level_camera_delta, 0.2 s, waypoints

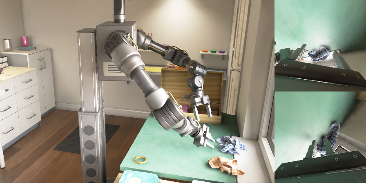R 401 710 1303, 70 64 30, 29 -65 71, 26. L 389 627 1466, 22 91 -34, 83 0 55, 90. Base. Camera 742, 0 31 95, 100 -1 0

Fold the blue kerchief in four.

R505501504 L500500500 B500500500
